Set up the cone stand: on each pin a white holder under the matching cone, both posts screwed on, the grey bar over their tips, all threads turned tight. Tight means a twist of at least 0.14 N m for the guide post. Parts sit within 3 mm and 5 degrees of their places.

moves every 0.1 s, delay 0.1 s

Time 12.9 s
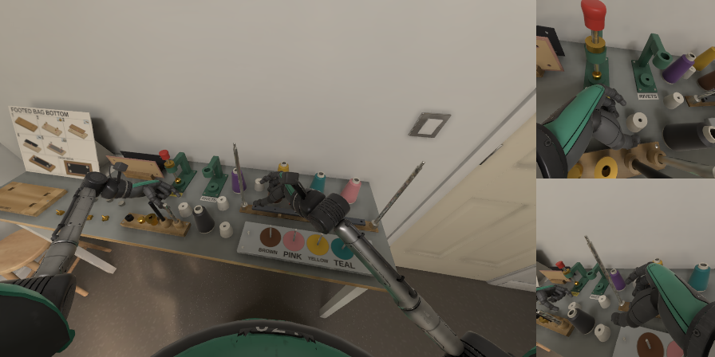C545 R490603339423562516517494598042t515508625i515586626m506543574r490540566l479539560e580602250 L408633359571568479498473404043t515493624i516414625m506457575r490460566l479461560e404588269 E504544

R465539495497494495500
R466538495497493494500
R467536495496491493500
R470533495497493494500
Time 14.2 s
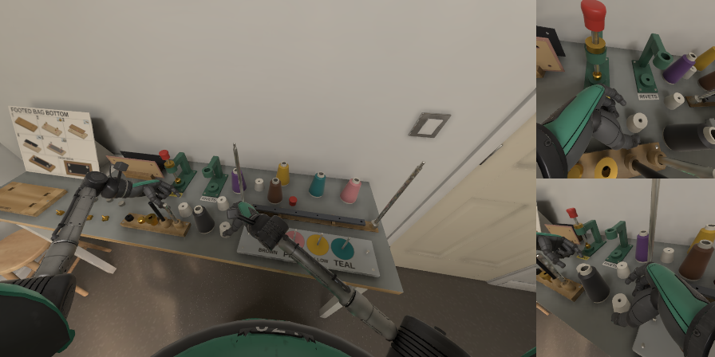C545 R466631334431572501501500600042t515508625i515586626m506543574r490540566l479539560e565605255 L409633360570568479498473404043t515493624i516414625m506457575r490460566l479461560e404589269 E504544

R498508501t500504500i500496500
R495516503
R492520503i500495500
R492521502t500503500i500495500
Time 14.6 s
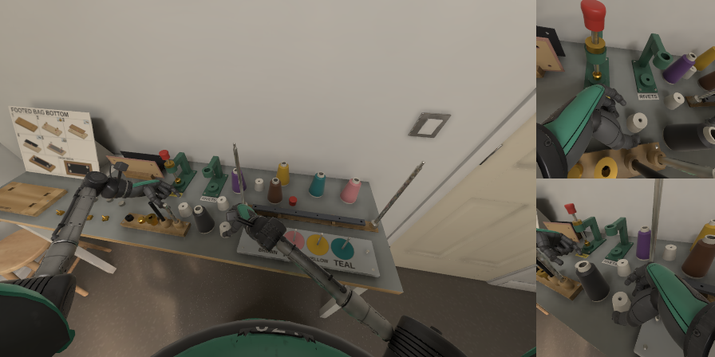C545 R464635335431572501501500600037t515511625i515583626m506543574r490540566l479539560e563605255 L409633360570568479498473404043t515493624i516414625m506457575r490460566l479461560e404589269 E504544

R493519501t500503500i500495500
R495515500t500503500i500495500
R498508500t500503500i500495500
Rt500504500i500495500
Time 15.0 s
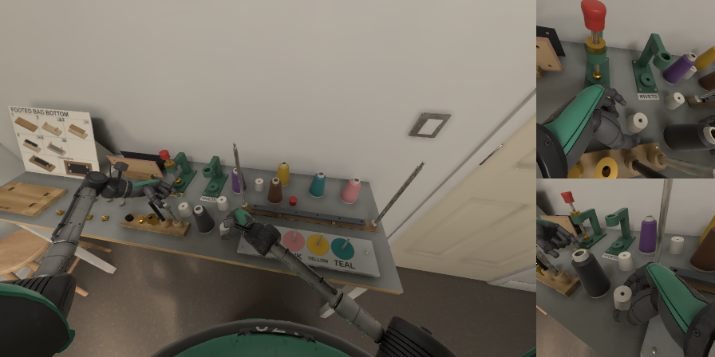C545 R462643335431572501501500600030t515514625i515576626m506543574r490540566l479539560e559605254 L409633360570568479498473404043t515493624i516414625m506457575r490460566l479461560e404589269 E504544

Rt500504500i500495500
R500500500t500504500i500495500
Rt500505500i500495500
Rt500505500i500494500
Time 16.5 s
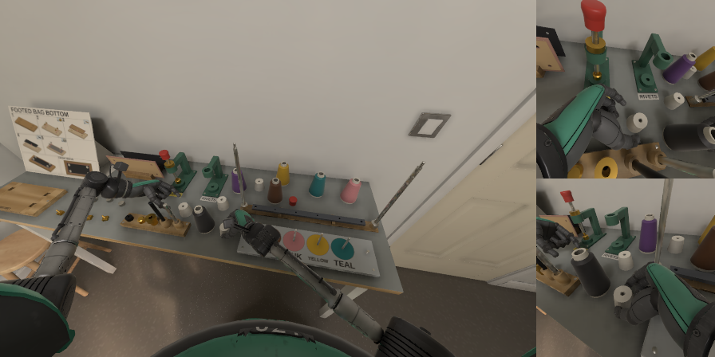C545 R462643335431572501501500600021t515520624i515569625m506544567r490540559l479540554e559605254 L409633360570568479498473404043t515493624i516414625m506457575r490460566l479461560e404589269 E504544

R518466502500504500500
R531464503500505500500m500501498r499501499l500501498
R540466505500506500500
R545470505500507500500
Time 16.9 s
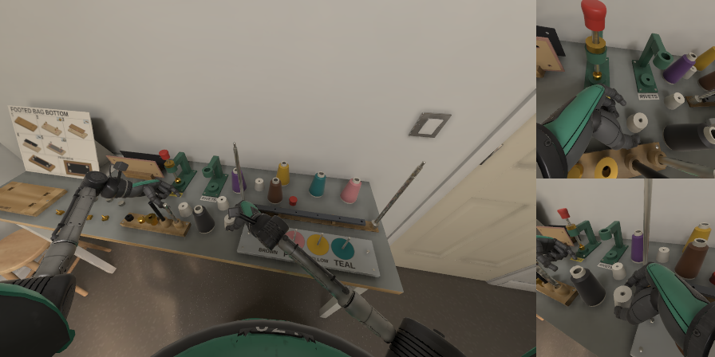C545 R469630336431572505507500600021t515520624i515569625m506544564r490541557l478541552e565605254 L409633359571568479498473404043t515493624i516414625m506457575r490460566l479461560e404589269 E504544

R547473505500507500500r500501499
R548476504500507500500e531493493
R550478503500506500500
R551481500500506500500
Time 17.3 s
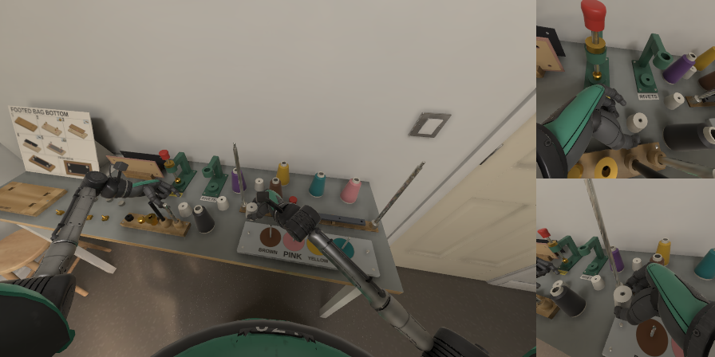C545 R492617339432572513518499598022t515520624i515569625m506545563r490542556l478542551e581602249 L409633359571568479498473404043t515493624i516414625m506457575r490460566l479461560e404589269 E504544

R552485497500506500500
R552488493500507500500
R552492489500507500500e536482474
R552496486500506500500
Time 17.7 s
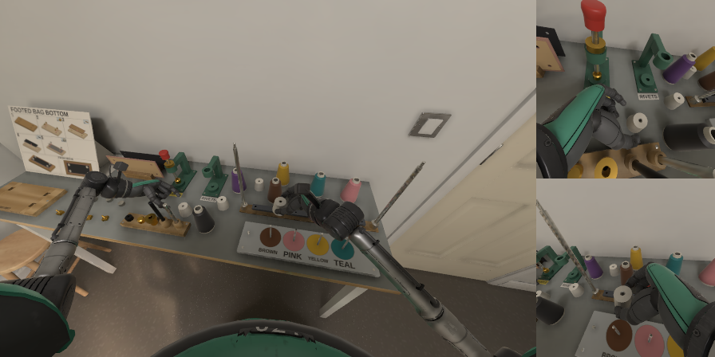C545 R511611338433572519526499596022t515520624i515569625m506545563r490542556l478542551e591598243 L408633359571568479498473404043t515493624i516414625m506457575r490460566l479461560e404589269 E504544

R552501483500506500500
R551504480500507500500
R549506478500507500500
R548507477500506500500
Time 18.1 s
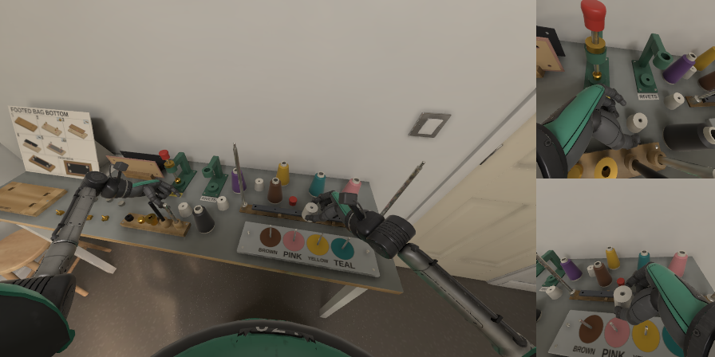C545 R533611331435572525536500593022t515520624i515569625m506545563r490542556l478542551e606588228 L408633359571568479498473404043t515493624i516414625m506457575r490460566l479461560e403589269 E504544

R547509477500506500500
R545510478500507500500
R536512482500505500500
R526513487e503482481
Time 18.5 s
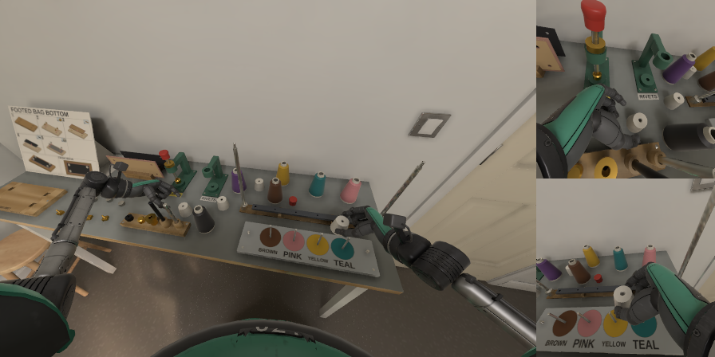C545 R553614322438572531544500590022t515520624i515569625m506545563r490542556l478542551e614573211 L408633360571568479498473404043t515493624i516414625m506457575r490460566l479461560e403589269 E504544

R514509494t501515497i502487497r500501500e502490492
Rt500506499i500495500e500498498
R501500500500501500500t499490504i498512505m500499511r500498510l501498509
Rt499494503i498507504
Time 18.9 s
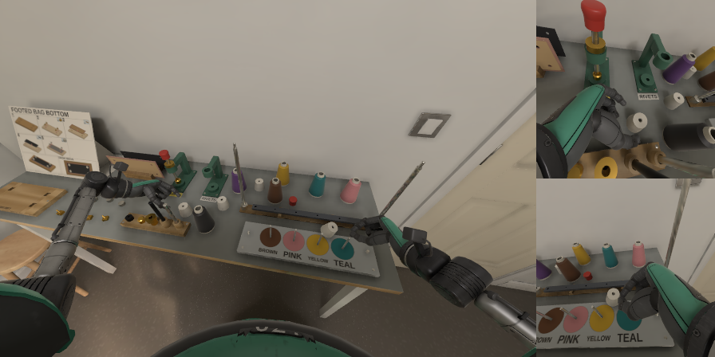C545 R560618319438572532546500589000t516538621i517552621m506545563r490543556l478542551e615569206 L408633360570568479498473404043t515493624i516414625m506457575r490460566l479461560e403589269 E504544

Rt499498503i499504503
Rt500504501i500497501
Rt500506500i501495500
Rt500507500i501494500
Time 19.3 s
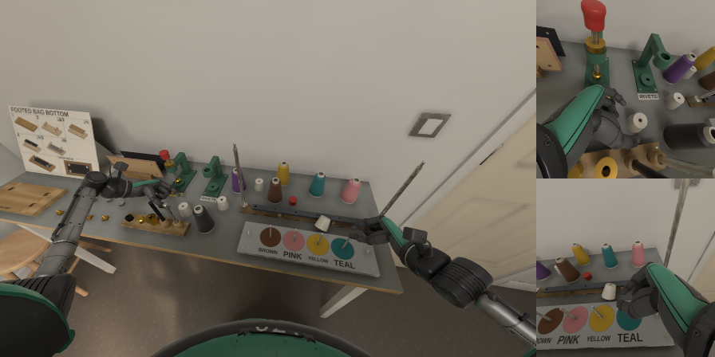C545 R560618319438572532546500589003t515534625i516559626m506543574r490540566l479539560e614569206 L409633360570568479498473404043t515493624i516414625m506457575r490460566l479461560e404589269 E504544

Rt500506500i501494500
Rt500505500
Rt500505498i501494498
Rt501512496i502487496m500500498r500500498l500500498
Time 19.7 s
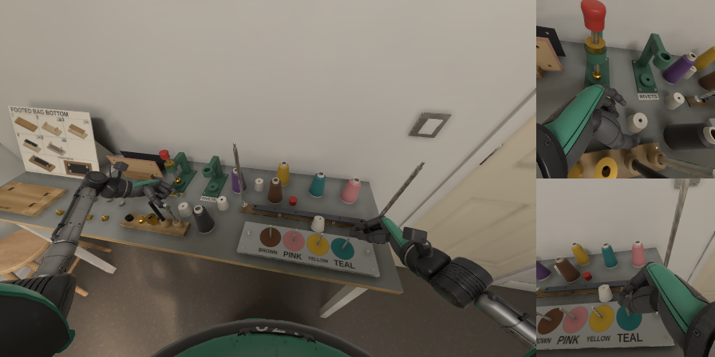C545 R560618319439572532546500589000t515540625i517552626m506544574r490540566l479539560e614569206 L409633359570568479498473404043t515493624i516414625m506457575r490460566l479461560e404589269 E504544

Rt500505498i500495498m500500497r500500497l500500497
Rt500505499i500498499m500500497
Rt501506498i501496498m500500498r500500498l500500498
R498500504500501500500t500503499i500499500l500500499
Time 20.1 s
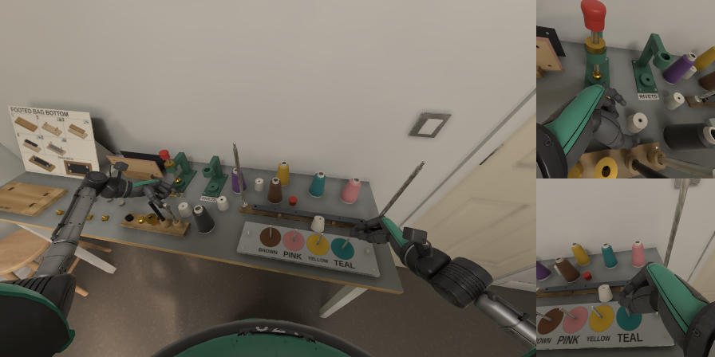C545 R560618319439572532546500589000t515541625i517552626m506544571r490540563l479540557e614569206 L409633359570568479498473404043t515493624i516414625m506457575r490460566l479461560e404589269 E504544

R495500510499504500500t500488501i499513502m500500501r500500501l500500501
R493499513497508499500t500473501i499523501m500500503r500500502
R492499512495512499500t500467500i499530500m500500504l500500502
R492499512494515499500t500477499i499525498r500500502l500500502
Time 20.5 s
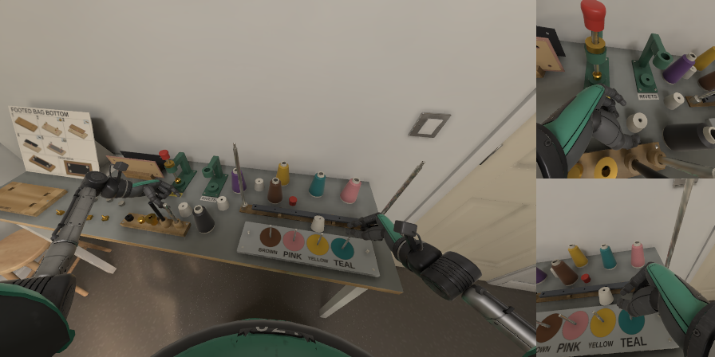C545 R558618323442573535553502585017t515524626i516568628m506544572r490540564l478539558e609579209 L408633359570568479498473404043t515493624i516414625m506457575r490460566l479461560e403589269 E504544

R492499513494517498500t500489499i499513498r500500502
R491499514494517498500
R490500515494517498500
R490501516494516498500
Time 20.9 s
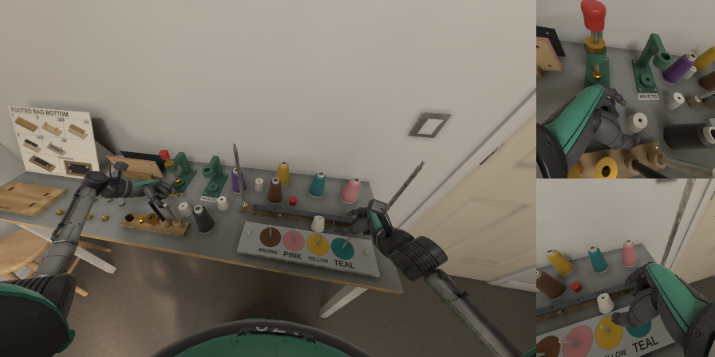C545 R556618328452577541570506571043t515507625i515586626m506544574r490540566l478539559e600591215 L409633360570568479498473404043t515493624i516414625m506457575r490460566l479461560e404589269 E504544

R490502515493516498500e470524533
R489504513493516498500e470520533
R488506513494517498500e468517532
R487508512494517498500
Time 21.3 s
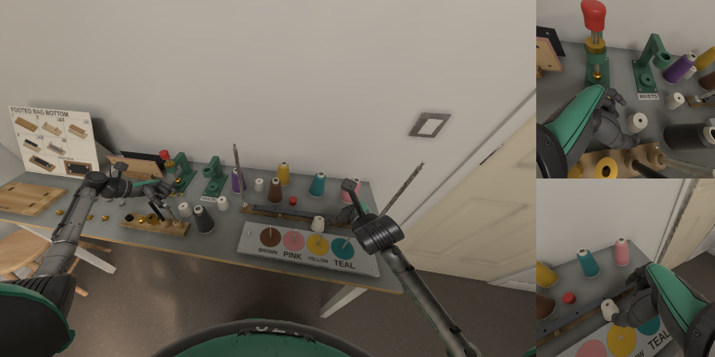C545 R551620335466583544587510549043t515507625i515586626m506544574r490540566l478539559e583603232 L409633359570568479498473404043t515493624i516414625m506457575r490460566l479461560e404589269 E504544

R487510510494516499500
R488512507494516499500
R489512505494516498500
R490511504494515498500
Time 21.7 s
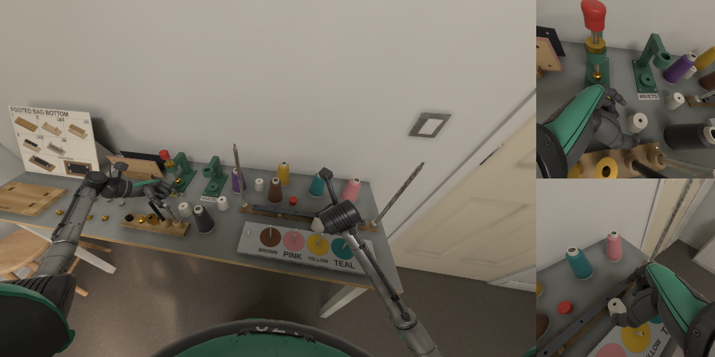C545 R547624339478588543596511525043t515507625i515586626m506544574r490540566l478539559e569607242 L409633359570568479498473404043t515493624i516414625m506457575r490460566l479461560e404589268 E504544

R491512503495512499500
R494510503497508499500
R497505501
hold
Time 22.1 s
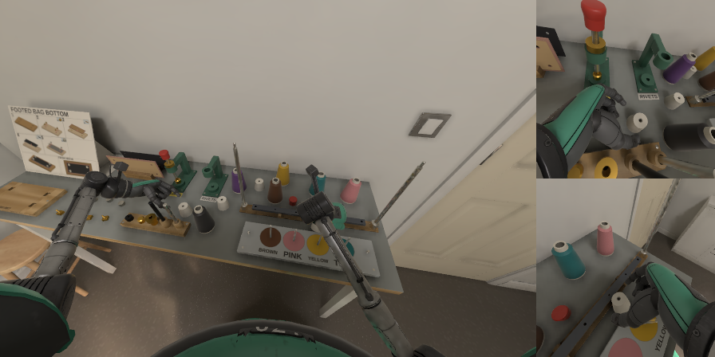C545 R544629341487590541599510509043t515507625i515586626m506544574r490540566l478539559e562607246 L409633359570568479498473404043t515493624i516414625m506457575r490460566l479461560e404589268 E504544

hold
R501500500
hold
hold
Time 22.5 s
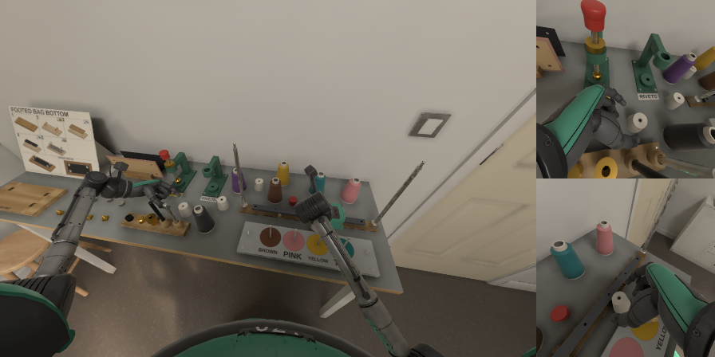C545 R544629340487590541599510509043t515507625i515586626m506544574r490540566l478539559e562607246 L409633359570568479498473404043t515493624i516414625m506457575r490460566l479461560e404589269 E504544

hold
R501508501t500504500i500497500
R502516502
R502521502t500504500i500497500
R501521501t500503500i500496500e504500498
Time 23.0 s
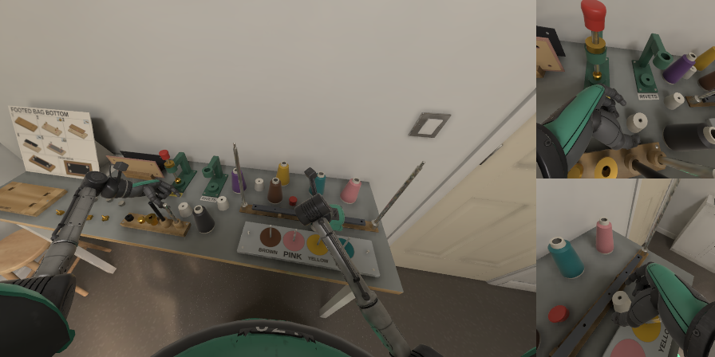C545 R544632341487590541599510509039t515510625i515584626m506544574r490540566l478539559e562607245 L409633360570568479498473404043t515493624i516414625m506457575r490460566l479461560e404589269 E504544

R501518500t500503500i500496500e507499500
R501514500t500503500i500496500e507499501
R500508500t500503500i500495500e504499501
Rt500504500i500495500
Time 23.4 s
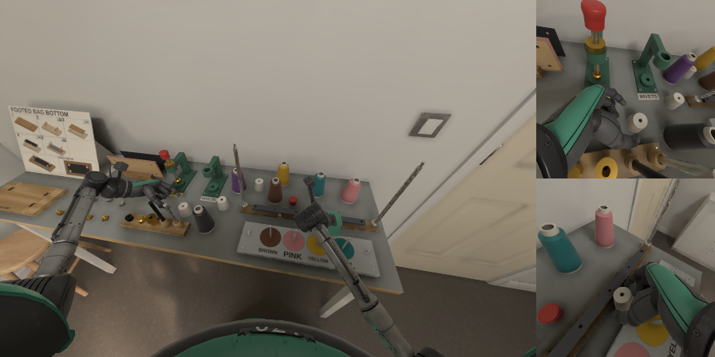C545 R544640341487590541599510509034t515513625i515579626m506544574r490540566l478539559e565607245 L409633359570568479498473404043t515493624i516414625m506457575r490460566l479461560e404589269 E504544

Rt500504500i500494500
Rt500504500i500494500
Rt500504500i500493500
Rt500505500i500493500
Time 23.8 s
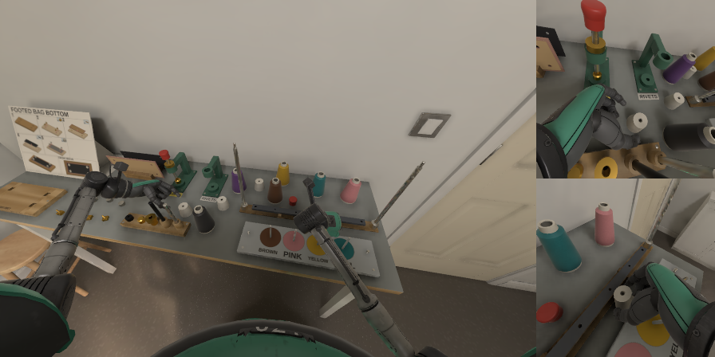C545 R544641341487590541599510509026t515517625i515573626m507544574r490540566l478539559e565607245 L409633359570568479498473404043t515493624i516414625m506457575r490460566l479461560e404589269 E504544

Rt500501500i500496500
Rt501507499i501493498m500500499r500500499
Rt501513497i502487496m500500497r500500497l501500498
Rt502519496i503482495
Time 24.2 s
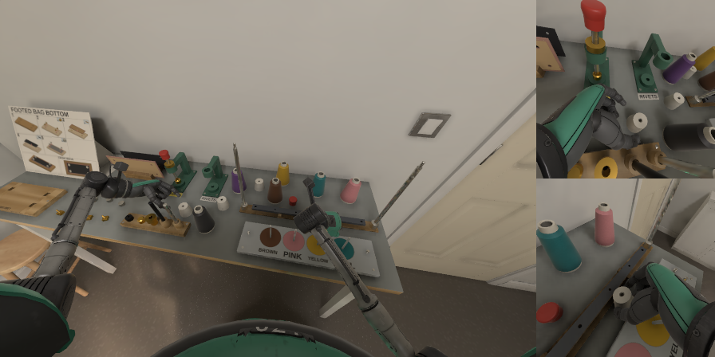C545 R544641341487590541599510509022t515519625i515569626m507544574r490540565l478539559e565607245 L409633360570568479498473404043t515493624i516414625m506457575r490460566l479461560e404589269 E504544

Rt501518496i502483495m500500497r500500497l501500497
Rt501519496i502482495m500500497r500500497
Rm500500497r500500497l501500498
Rm500500497r500500497l500500498
